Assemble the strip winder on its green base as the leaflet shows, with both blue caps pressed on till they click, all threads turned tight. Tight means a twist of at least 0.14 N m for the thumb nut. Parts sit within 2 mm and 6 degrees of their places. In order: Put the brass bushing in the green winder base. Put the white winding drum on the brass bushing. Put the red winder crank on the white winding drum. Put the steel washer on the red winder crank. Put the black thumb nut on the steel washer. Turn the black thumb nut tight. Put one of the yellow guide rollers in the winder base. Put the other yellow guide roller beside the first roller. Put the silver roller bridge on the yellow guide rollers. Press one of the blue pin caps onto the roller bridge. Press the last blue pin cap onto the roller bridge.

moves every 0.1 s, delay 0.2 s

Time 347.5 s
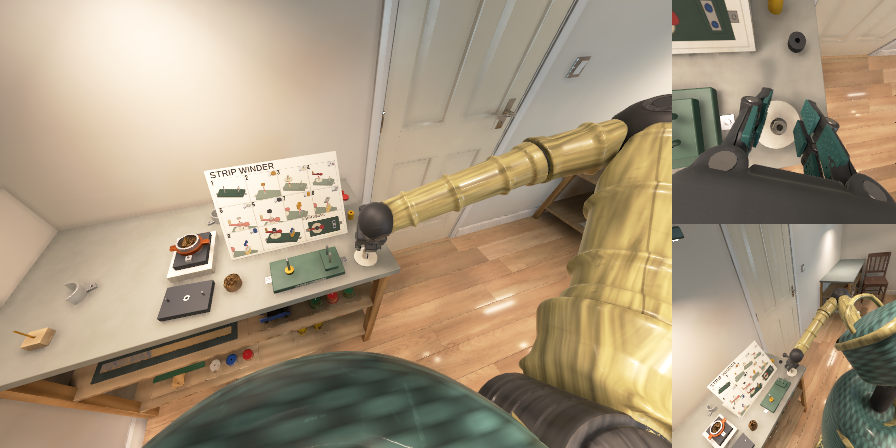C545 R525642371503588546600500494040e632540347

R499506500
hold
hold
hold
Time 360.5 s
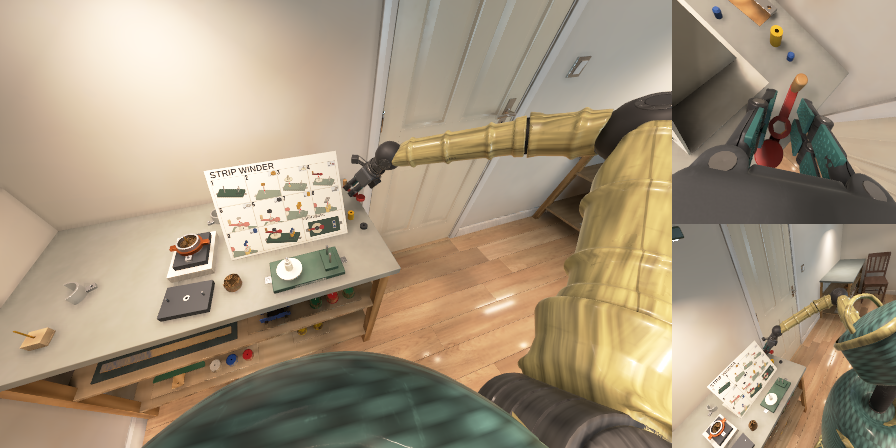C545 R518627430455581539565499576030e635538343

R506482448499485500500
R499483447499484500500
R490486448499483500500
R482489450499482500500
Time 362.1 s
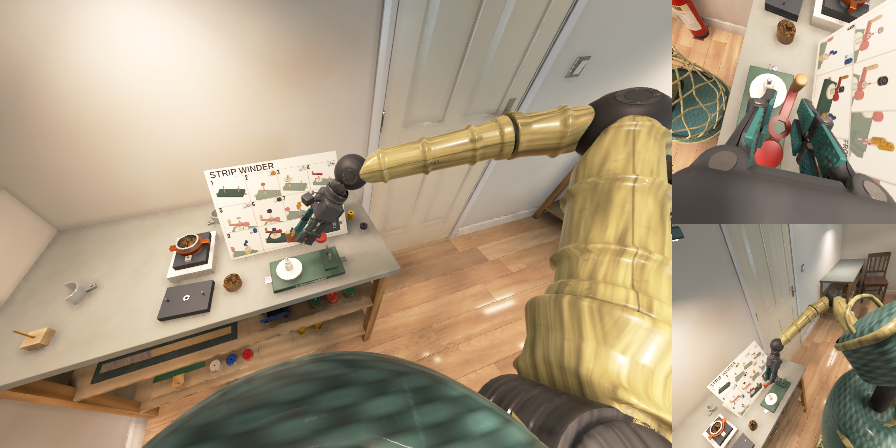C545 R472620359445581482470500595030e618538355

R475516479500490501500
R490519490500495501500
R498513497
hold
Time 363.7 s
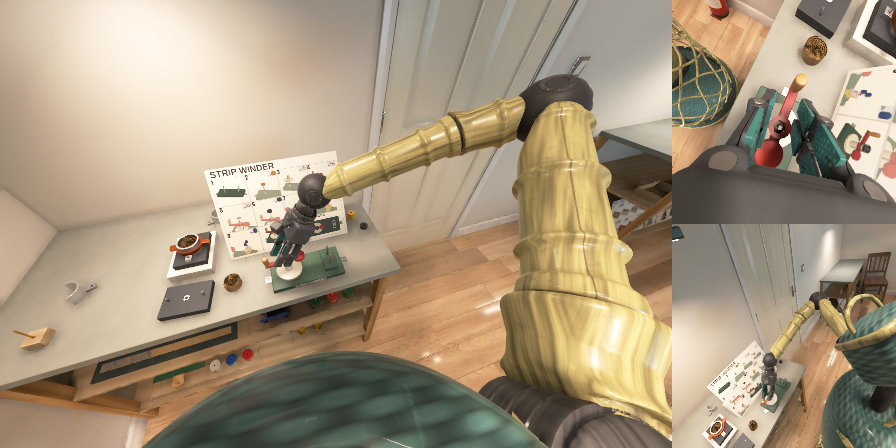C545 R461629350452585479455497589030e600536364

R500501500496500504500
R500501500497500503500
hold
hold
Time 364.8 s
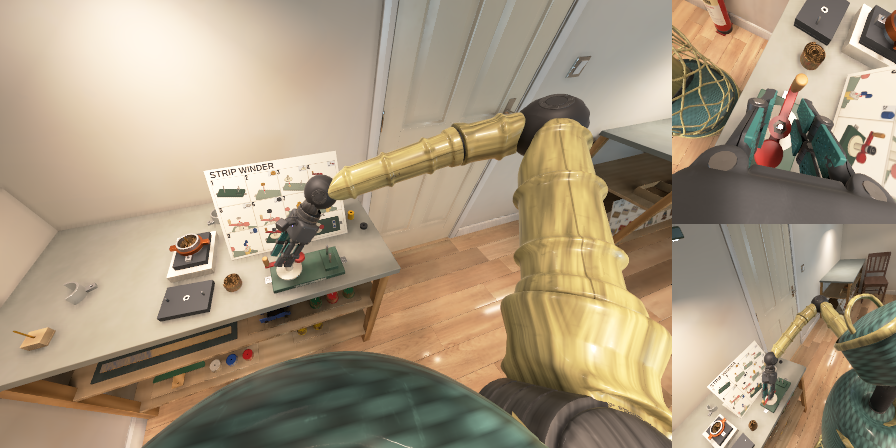C545 R461630350448581474455500589030e604543364

hold
R500504500
R499507500
R499505499
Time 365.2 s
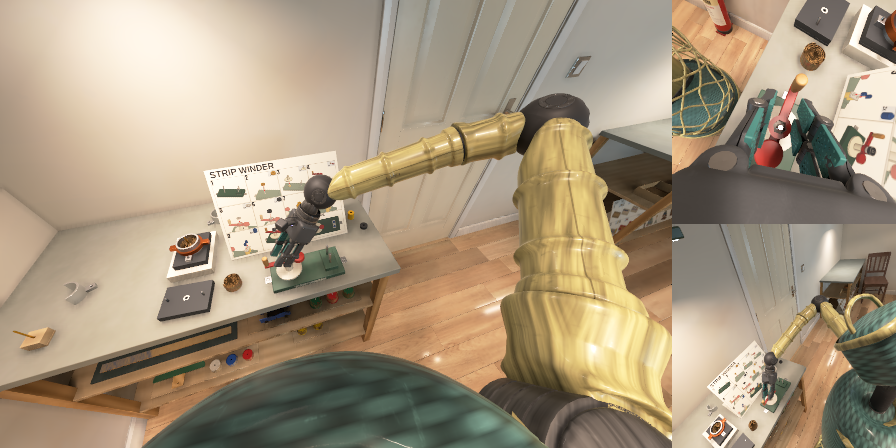C545 R461631350448581474455500589030e604544364

hold
hold
hold
R499500500500500500516
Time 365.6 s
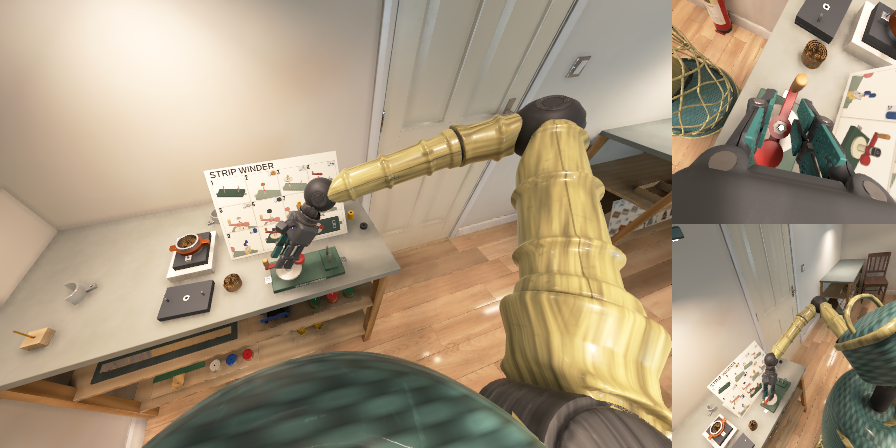C545 R460632350448581474455500589030e603544364

hold
hold
hold
hold
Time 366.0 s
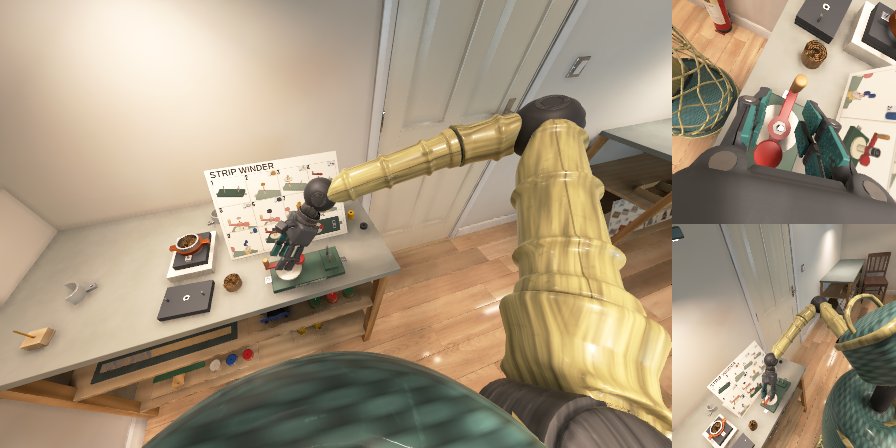C545 R460632350448581474455500589046e603544365

hold
R500488500
R501475500
R504465500500502500500
R509463500500504500500
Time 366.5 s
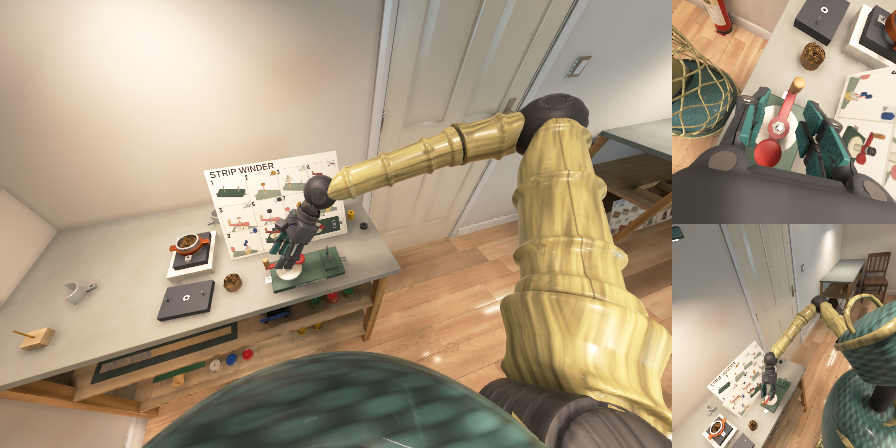C545 R461627350448581474455500590046e605542363

R513470500500509500500
R516479501500515500500
R518483501500517500500e521472478
R520485501500517500500e521472476
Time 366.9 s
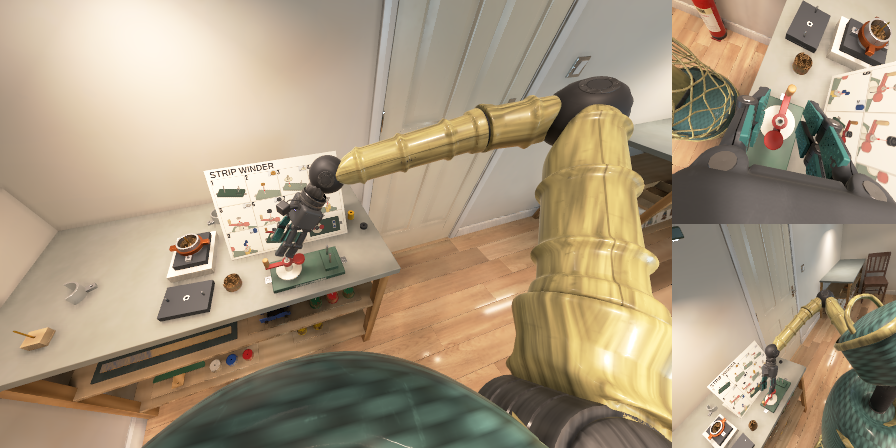C545 R466614350444581482468500595046e613532356

R522486501500517500500e521473474
R522486501500517500500
R522485502500517499500
R522486501500517499500
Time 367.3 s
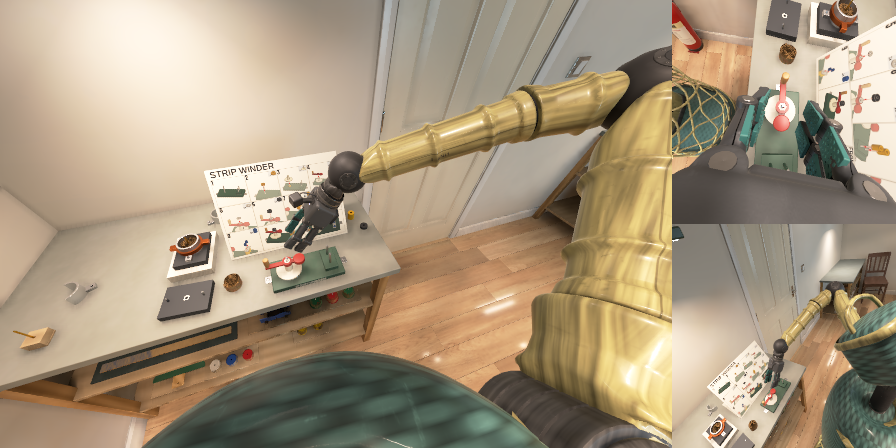C545 R475607351441580496494500600046e622521345

R521486501500517499500
R520487501500516499500
R516489501500513499500
R511492501500509500500
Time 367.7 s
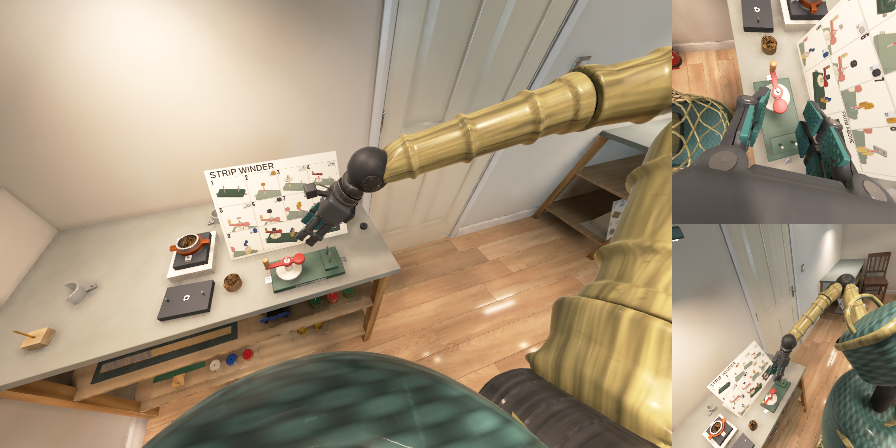C545 R485601351442581511519500598046e630512334

R505497501
hold
R500500500
hold
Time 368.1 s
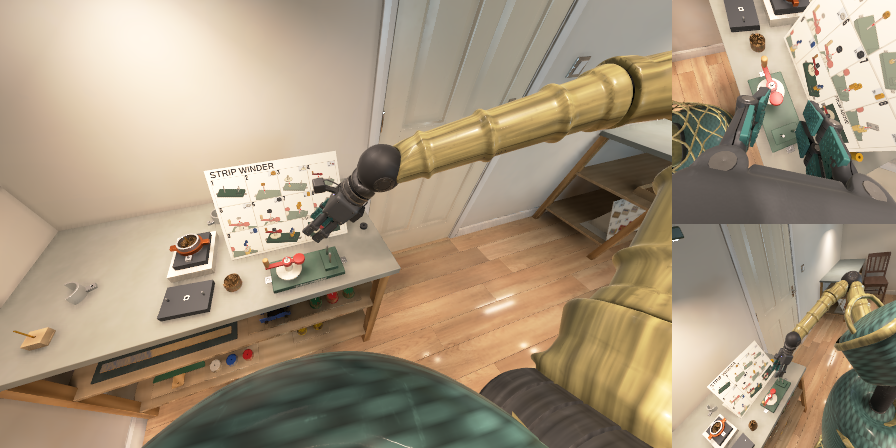C545 R488599352443581515527501596046e632511331

hold
hold
B500500498
B500500494
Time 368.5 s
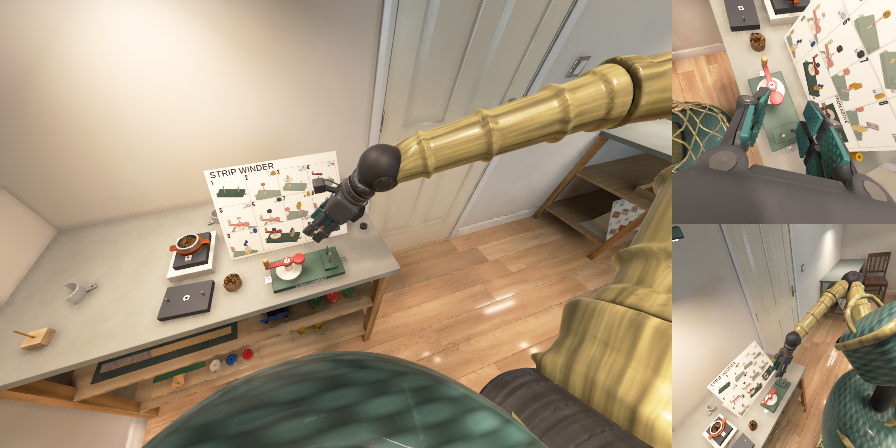C545 R488599352443581515527501596046e633511330

B500500487
B500500479
B500500472
R500499500500501500500 B500500465
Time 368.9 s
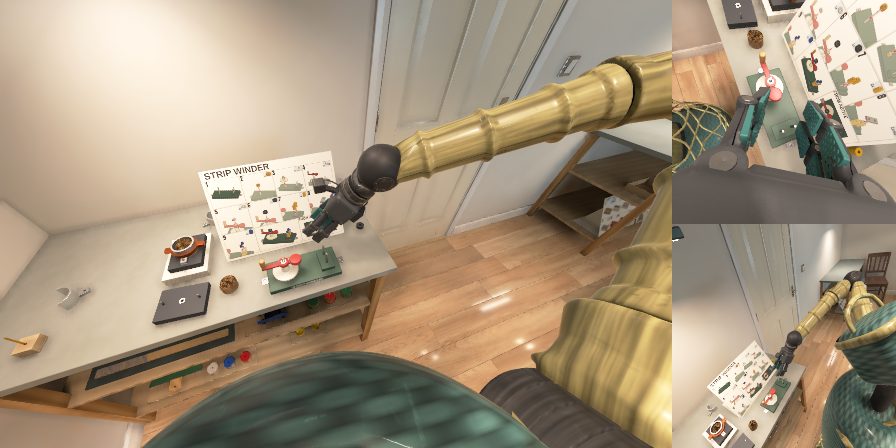C545 R488599352443581515527501596046e633511330

B500500459
B500500453
R501500499 B500500447
B500500441
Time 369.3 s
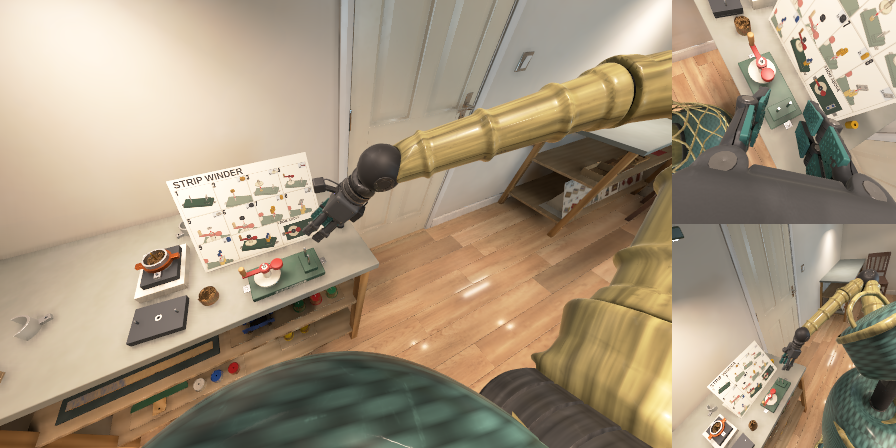C545 R488599352443581516528501596046e631511333

B500500436
B500500432
R500500500 B500500428
B500500424
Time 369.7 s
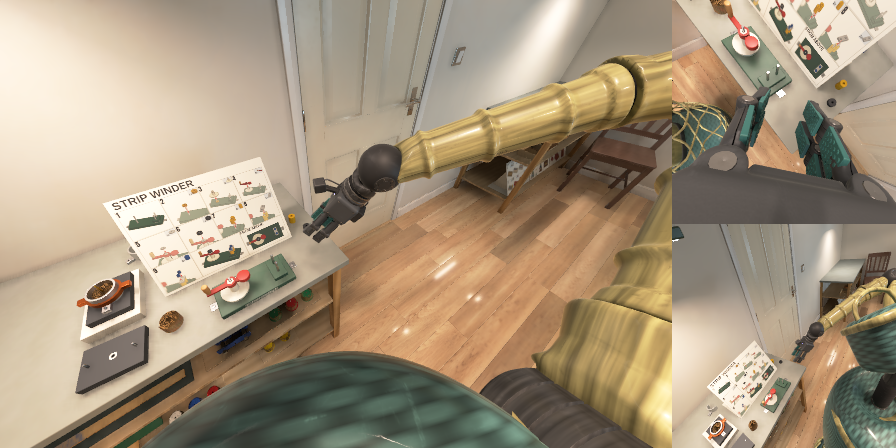C545 R488599352443581516528501596046e633511330

B500500421
B500500419
B500500418
B500500417
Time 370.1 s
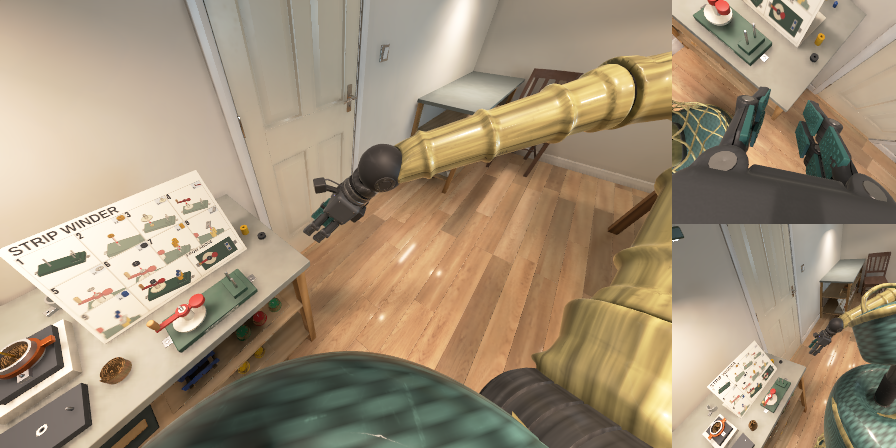C545 R489599352443581516528501596046e629511334

B500500416
B500500416
B500500417
B500500419
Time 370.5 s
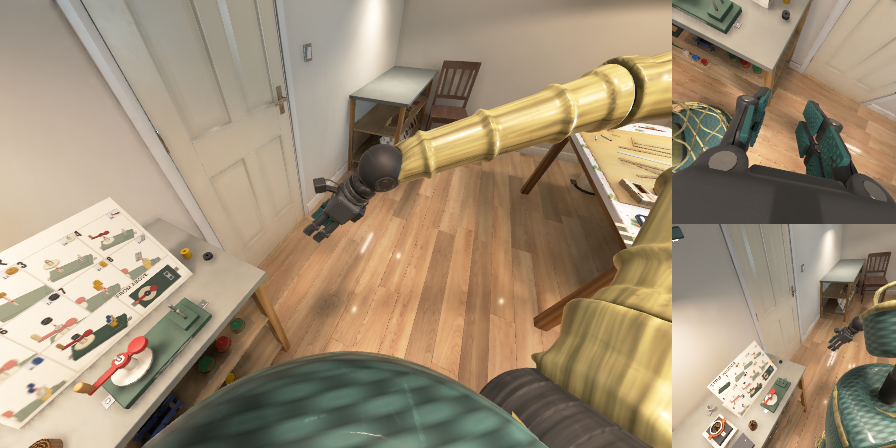C545 R489599352443581516528501596046e633511330

B500500421
B500500424
B500500427
B500500430
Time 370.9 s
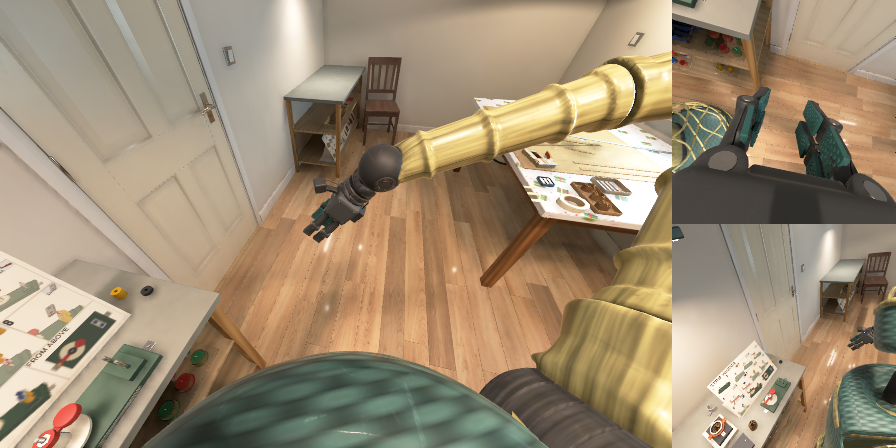C545 R489599352443581516528501596046e633511330

B500500435
B500500440
B500500445
B500500451
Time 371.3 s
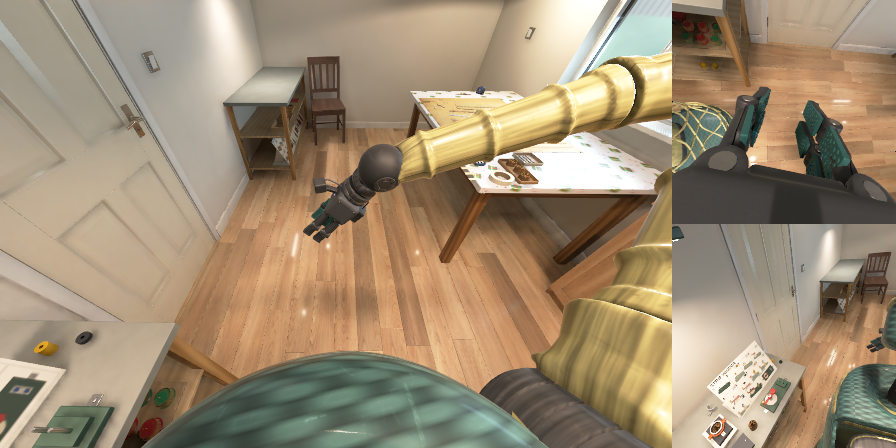C545 R489599352443581516528501596046e633511330

B500500457
R498500500 B500500463
B500500470
B500500477
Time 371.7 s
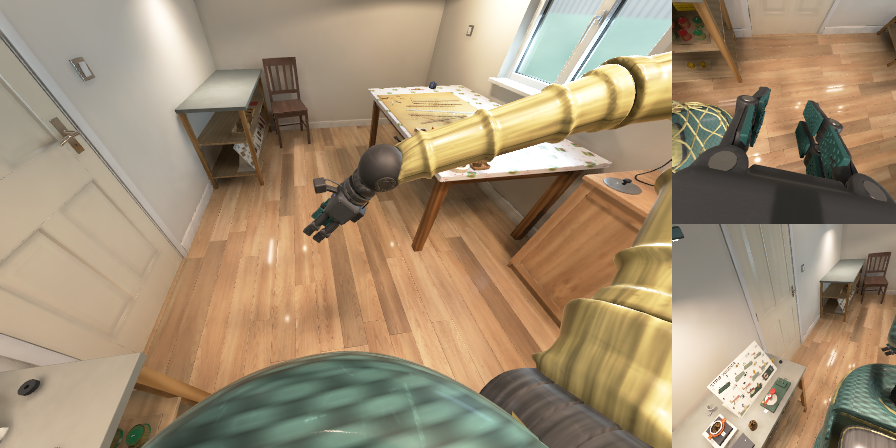C545 R488599352443581516528501596046e633511330

B500500484
R498500500 B500500491
B501500498
B506500502
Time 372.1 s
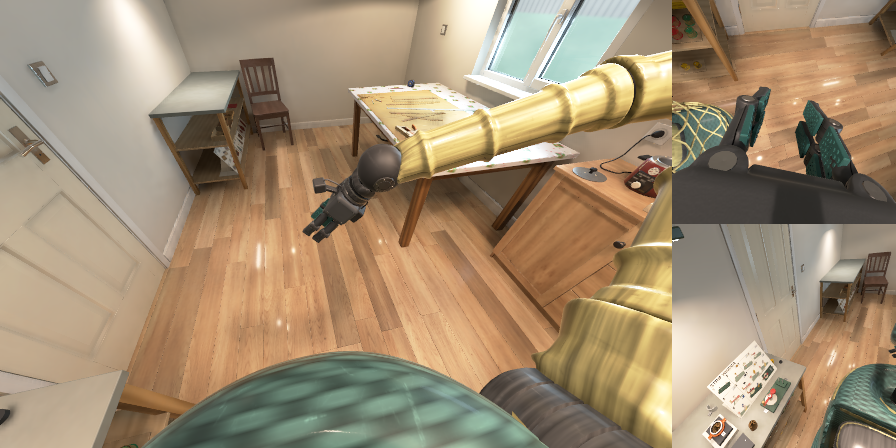C545 R488599352443581516528501596046e632511331

B513500506
B520500508
B527501511
B534501514
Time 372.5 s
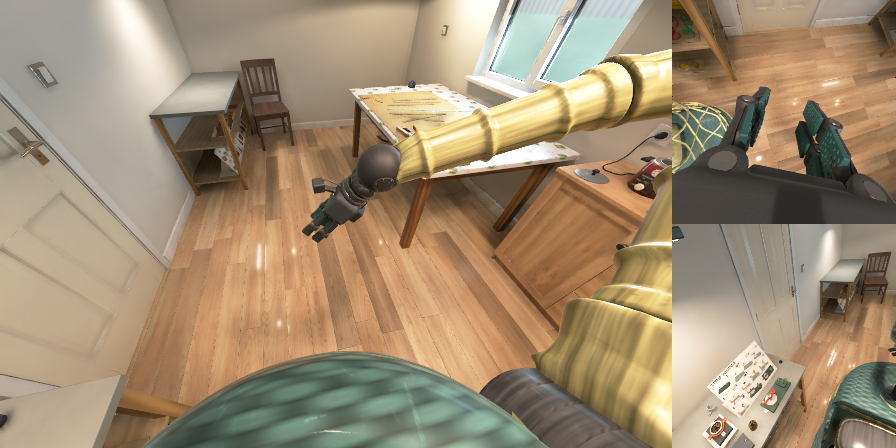C545 R488599352443581516528500596046e632511331

B540501514
R500500501 B546501516
B551501519
B556501522
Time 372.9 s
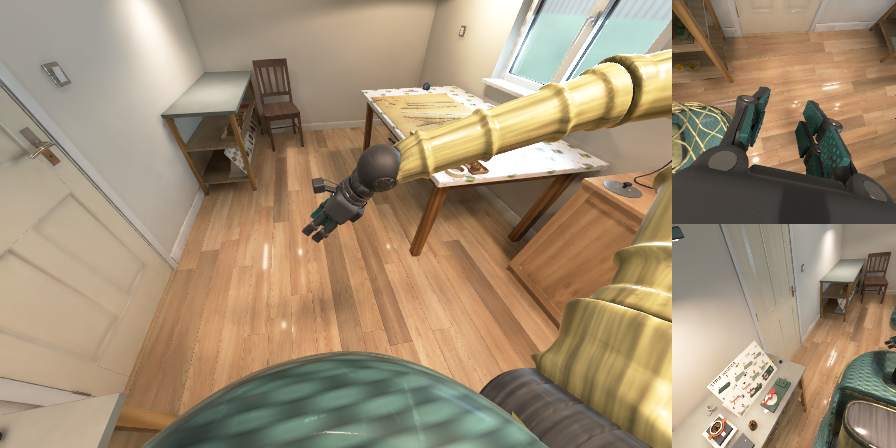C545 R488599352443581516528500596046e632511331

R498501500 B561502524
B565502525
B568502524
B570502526
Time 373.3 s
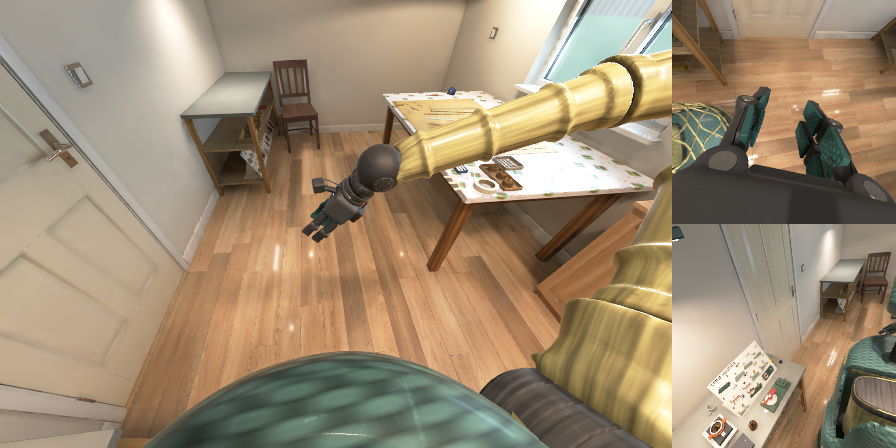C545 R488599352443581516528501596046e632511331

B571502527
B572502527
B572502528
B571502527
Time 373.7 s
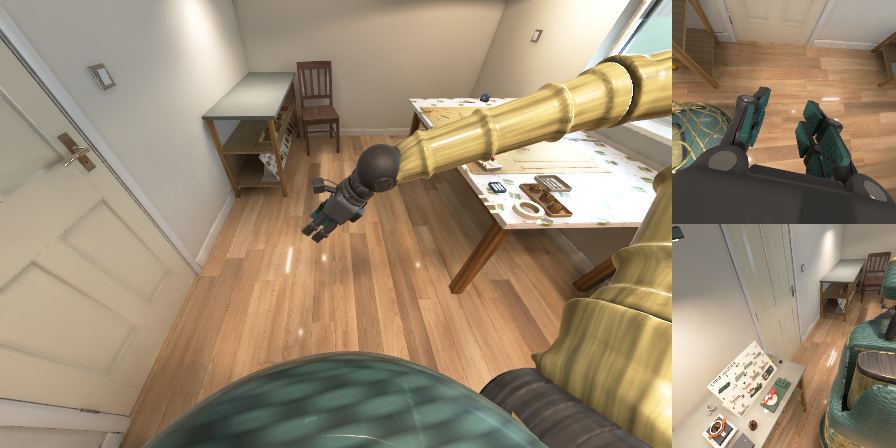C545 R488599352443581516528501596046e632511331

B570502527
B568502526
B565502524
B561501523
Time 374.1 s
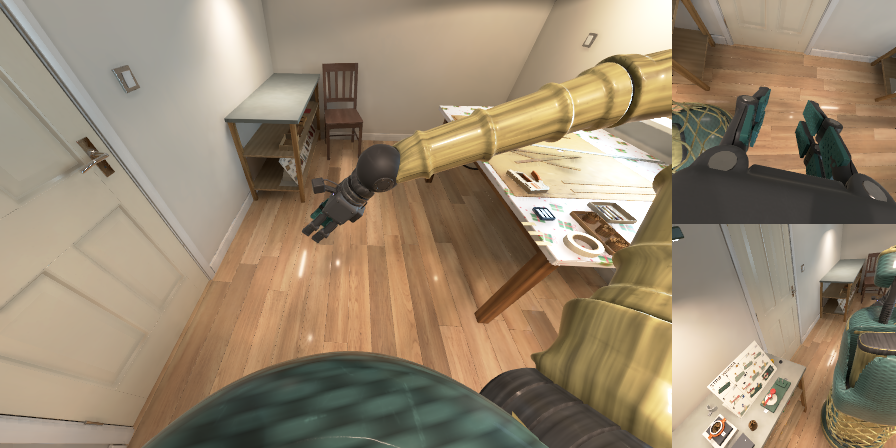C545 R488600352443581516528501596046e632510330

B557501521
B552501521
B547501519
R500499499 B541501516
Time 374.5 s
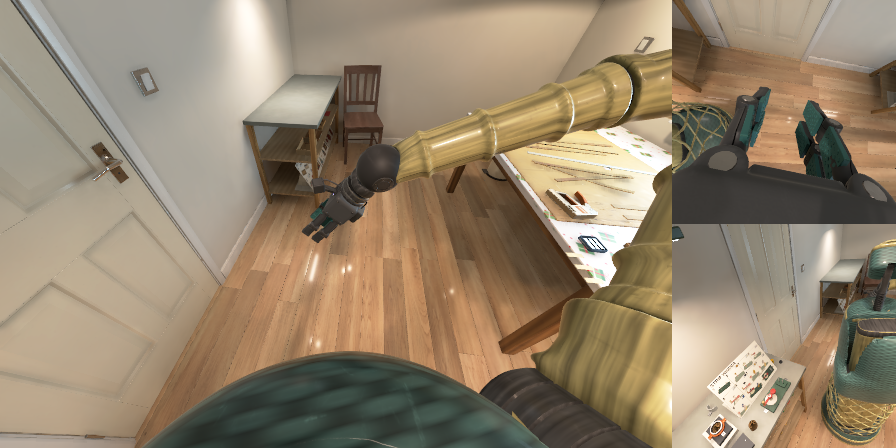C545 R488600352443581516528501596046e632511330

B535501513
B528501510
B521501507
B514500505
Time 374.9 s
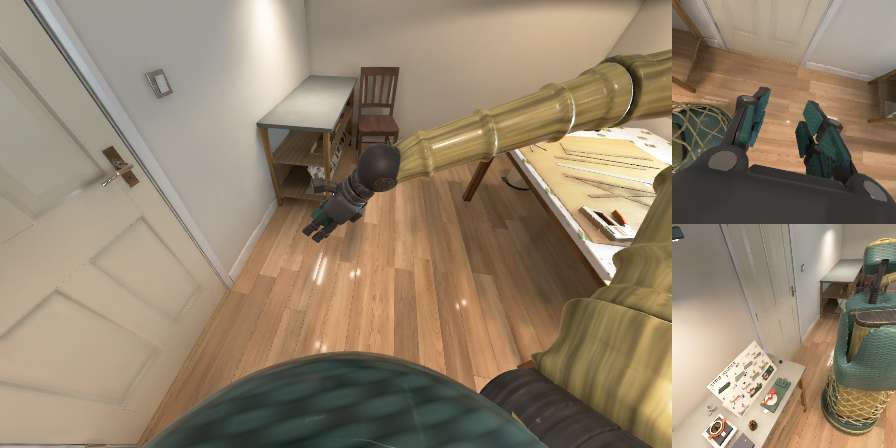C545 R488600352443581516528501596046e632511330

B507500503
B502500504
B500500509
B499500515
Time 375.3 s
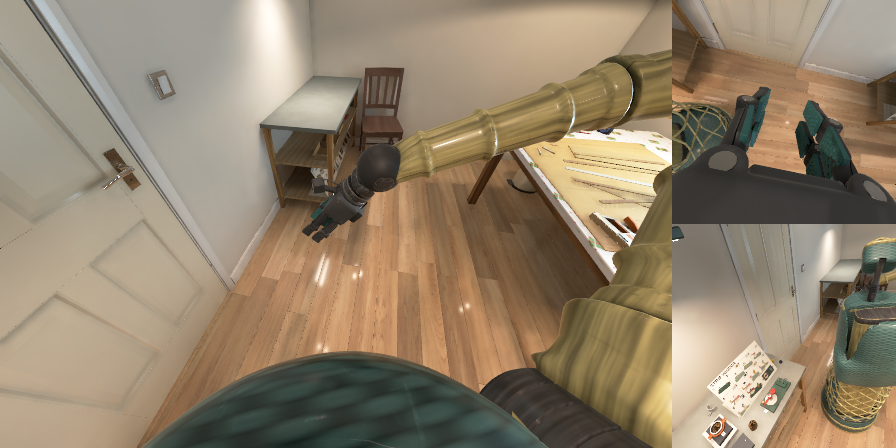C545 R488599352443581516528501596046e632511330

B499500520
R499500500 B499500526
B499500531
B500500536
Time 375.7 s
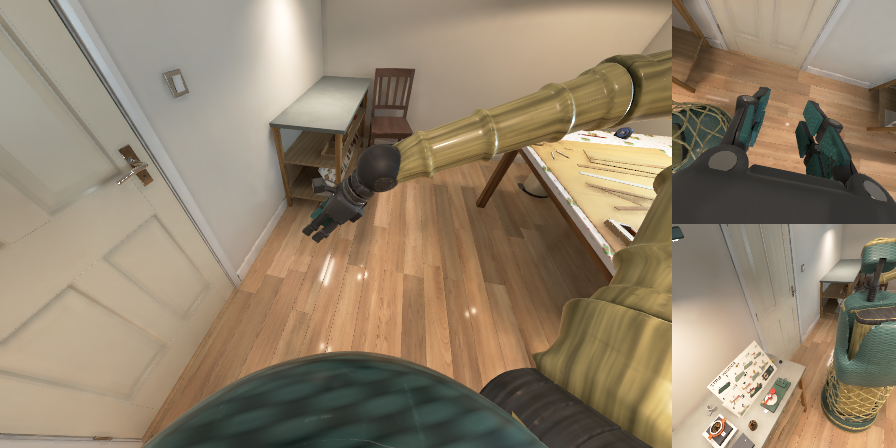C545 R488599352443581516528501596046e632511331

B500500542
R499500500 B500500547
B500500551
R498500500501499500500 B500500556
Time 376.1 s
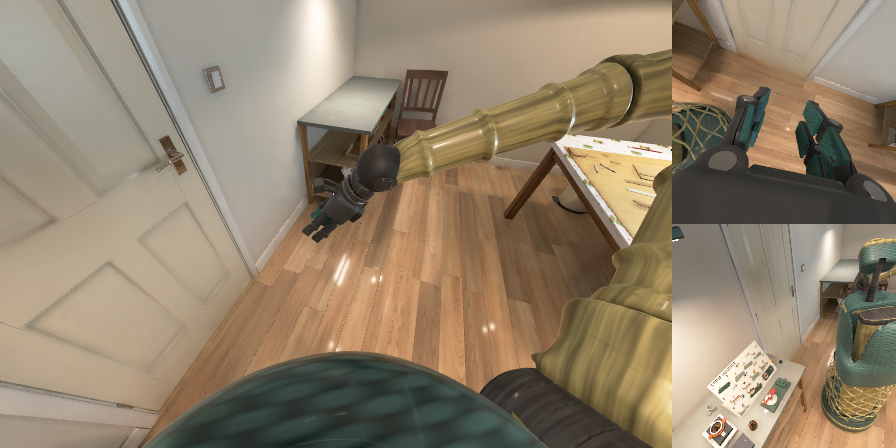C545 R488599352443581516528501596046e632511331

R499500500 B500500561
B500500565
B500500568
B499501572
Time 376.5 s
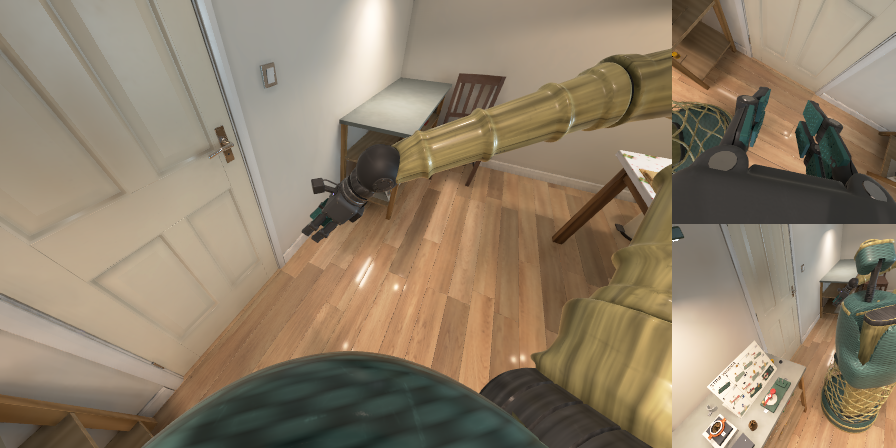C545 R488599352443581516527500596046e632511331

B499501575
R499500499 B500501578
B500501580
R499500500 B500501582
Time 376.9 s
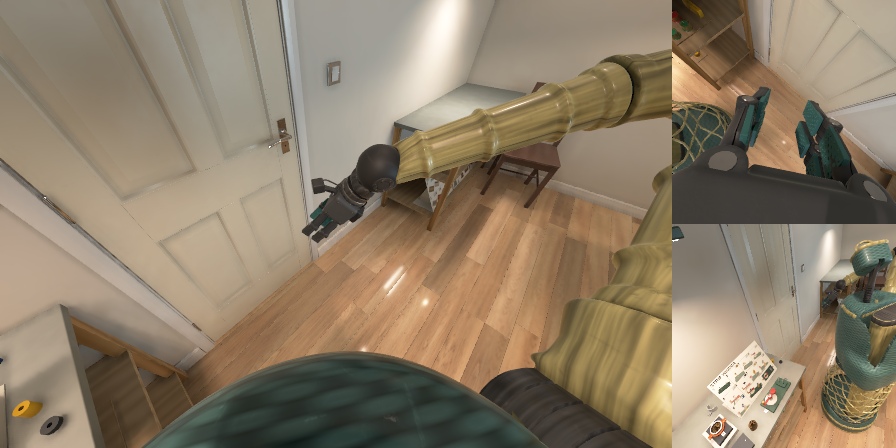C545 R488599352443581516527500596046e632510331

B500501583
B500501584
B499501585
R499500500 B499501585
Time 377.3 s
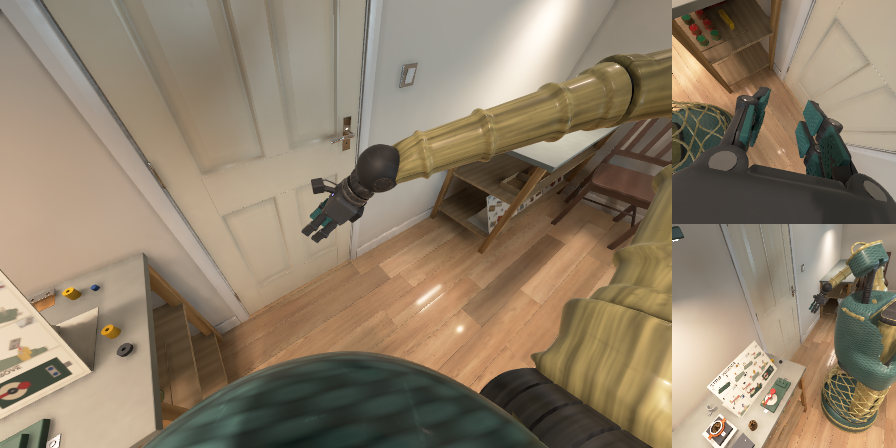C545 R488599352443581516527500596046e632510331

B500501586
B500501585
B499501583
B499501581
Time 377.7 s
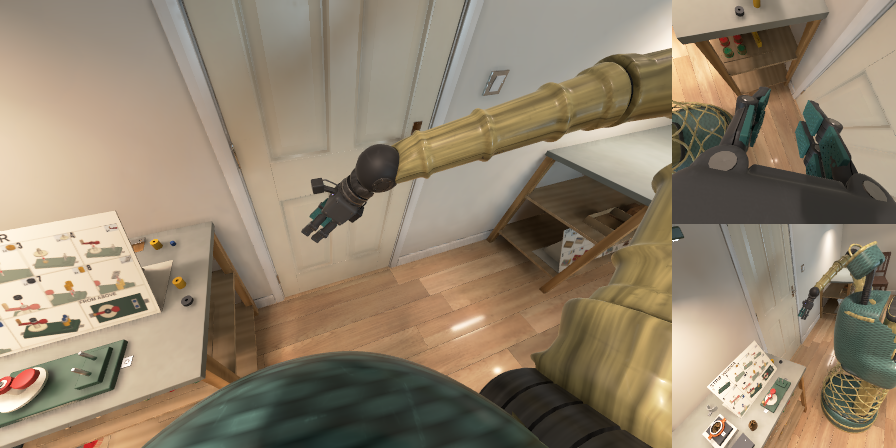C545 R488600352443581516527500596046e632510331

R500499499500500500500 B499501580
B499501578
B499501575
B499501572
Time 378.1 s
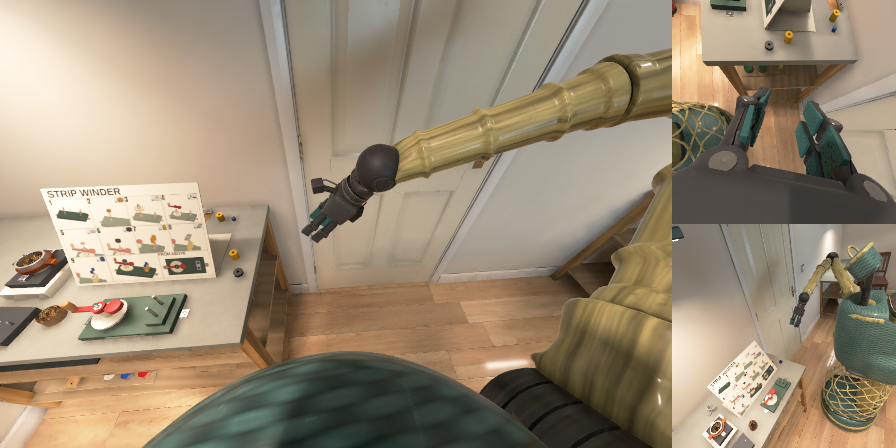C545 R488600352443581516527500596046e632510331

B499501569
B500501565
B500501560
B499501555
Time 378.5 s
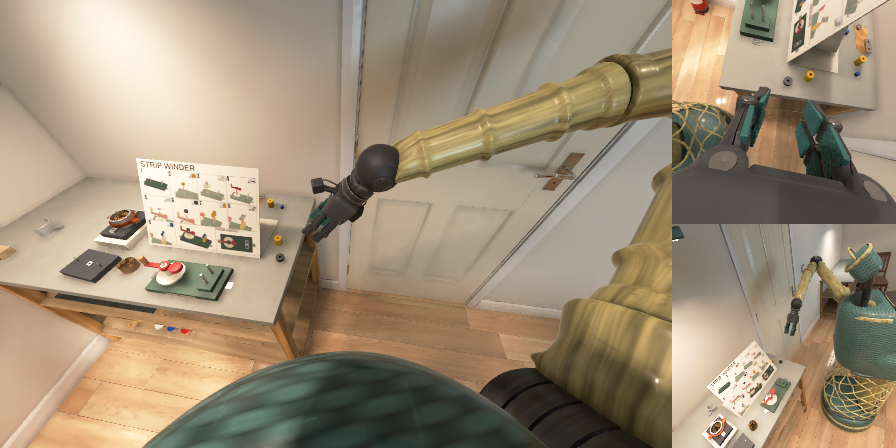C545 R488599352443581516527500596046e632510331

B499501551
B499501547
R500500500 B499501542
B499501536
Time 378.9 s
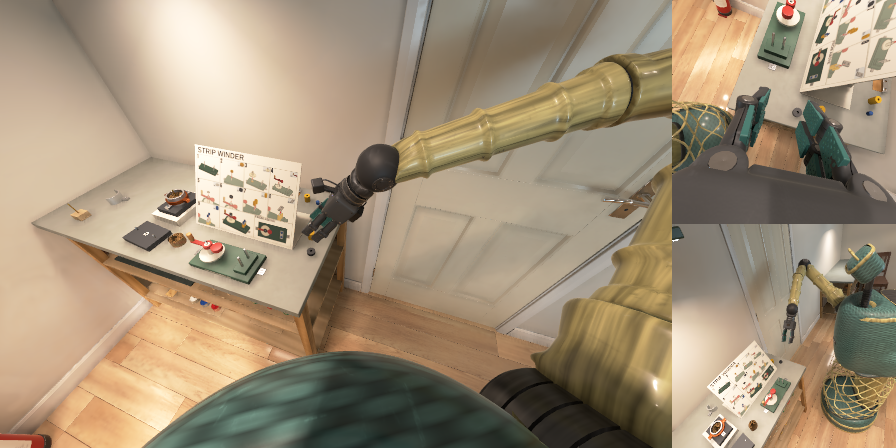C545 R488599352443581516527500596046e632510331

B499501530
B500501525
B500501519
R500500500 B499501512
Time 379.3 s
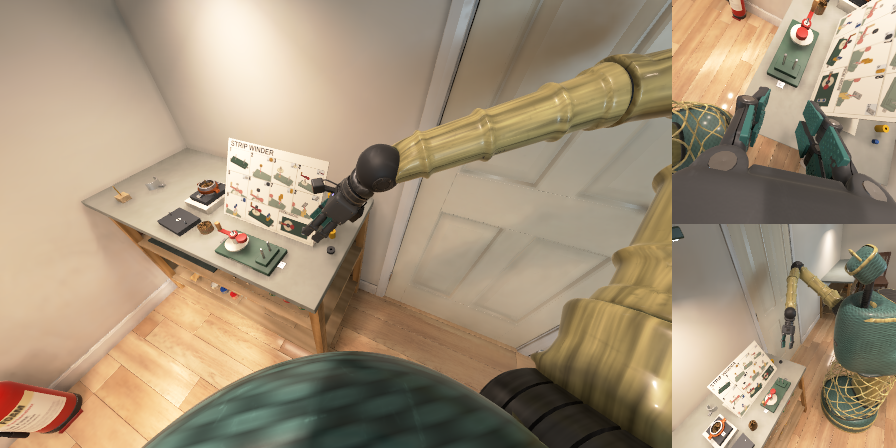C545 R488599352443581516527500596046e632510331

R502499499 B499501507
hold
hold
hold
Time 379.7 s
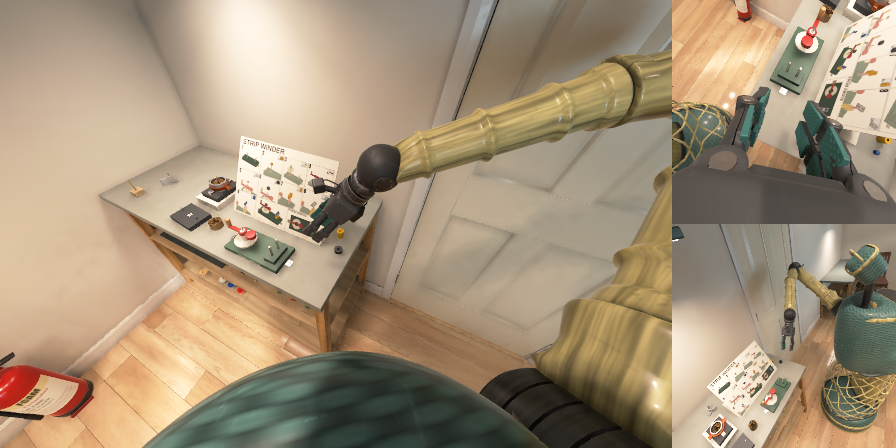C545 R488599352443581516527500596046e632511331

hold
R502491504500500500494 B500500500
R506484512
R514488526
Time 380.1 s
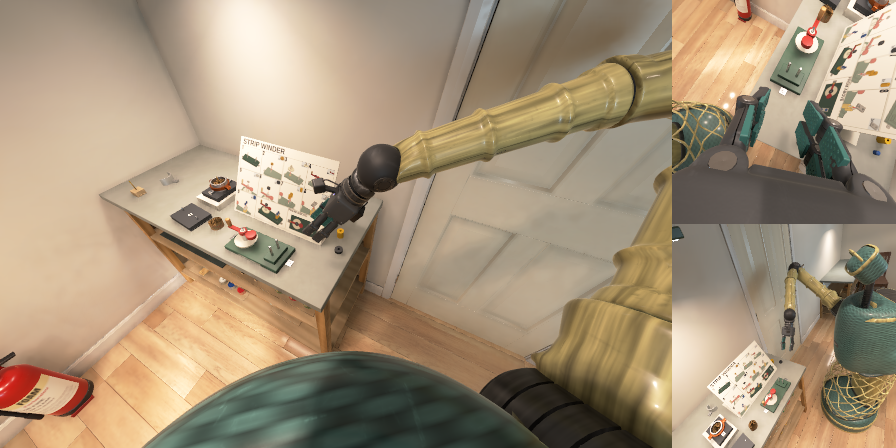C545 R489598352443581516527500596043e633511330

R521499538
R525506545
R525508546
R524509544
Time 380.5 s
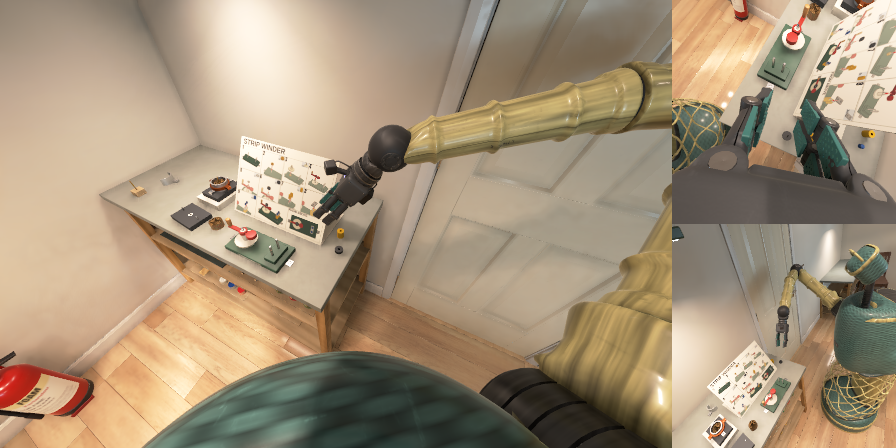C545 R497596367443581516527500596040e641519327

R523510544
R523511545
R522511546500501500500
R520510547500502500500
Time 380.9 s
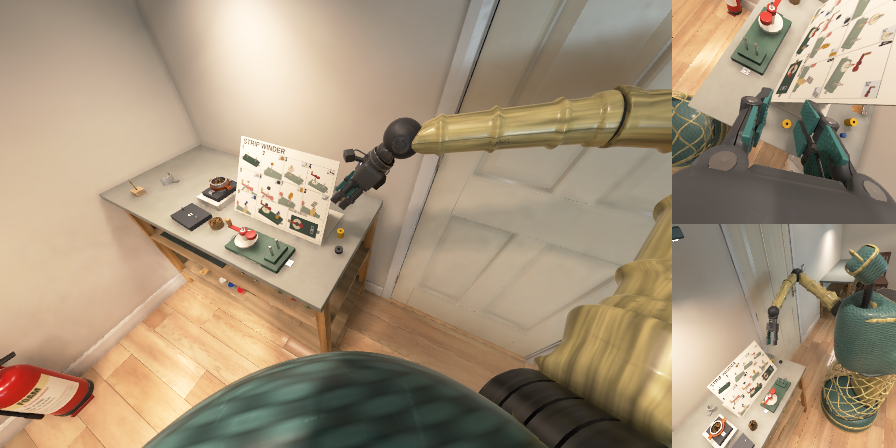C545 R506600385443581515527500596040e645526328

R518511547501503500500
R515512548501505500500
R510513548501507500500
R498514547501510500500
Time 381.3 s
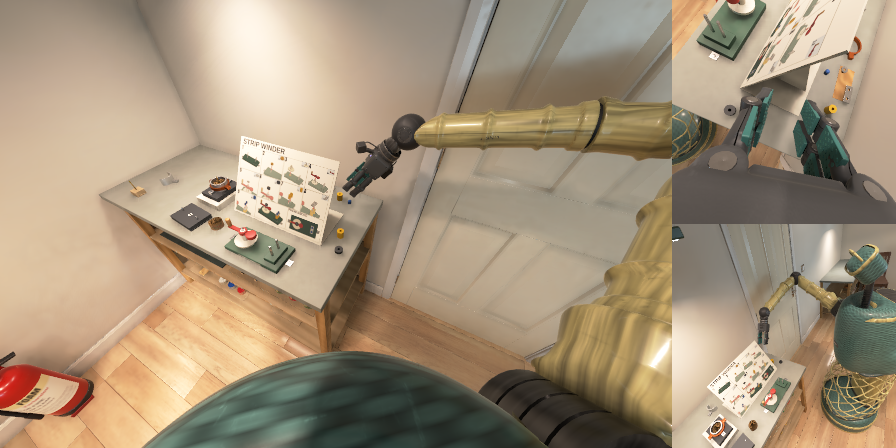C545 R515605408443581517531501595040e645534332

R486515545501513500500
R475516541502512500500
R468515537502510500500
R464516534501508500500
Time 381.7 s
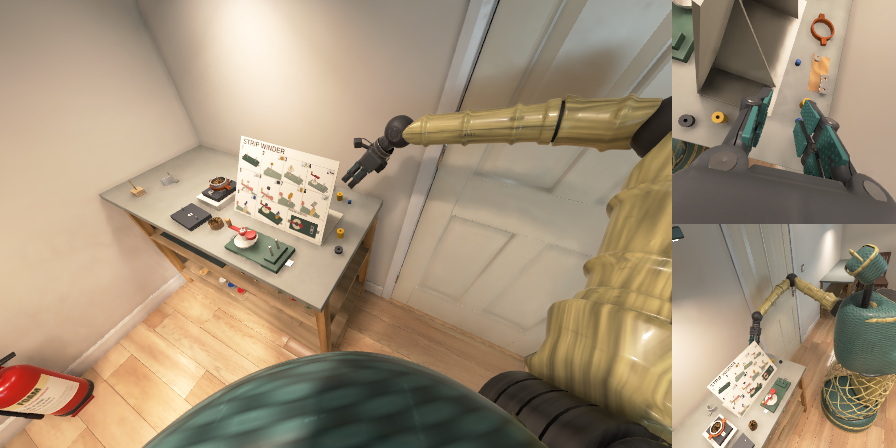C545 R511612428446580526545501589040e633532343

R462516534501506500500
R461516533501505500500
R461515532
R461515532
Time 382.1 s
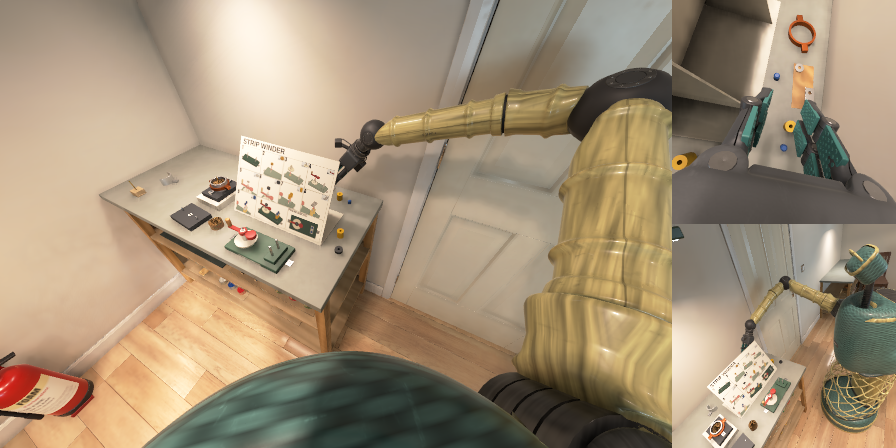C545 R495619443449580531553501585040e613532356

R460516532501501500500
R460516532
R460517531
R462518529
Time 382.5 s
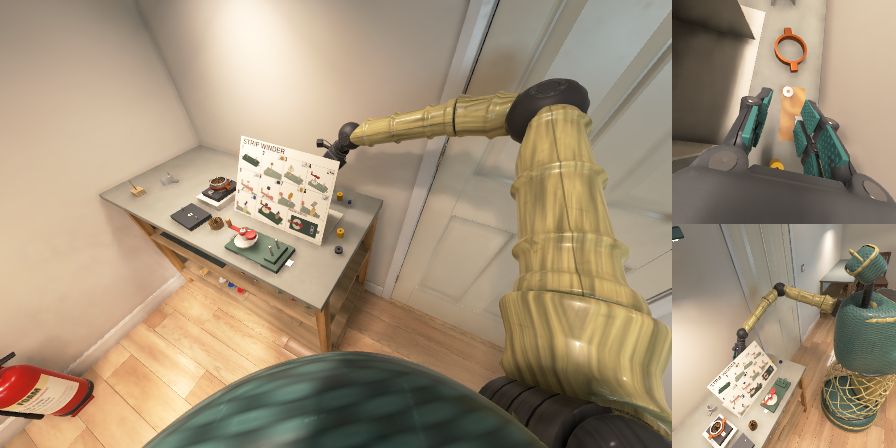C545 R479627458450580531554501584040e594540366

R465519527
R476520518
R486518508
R495510502
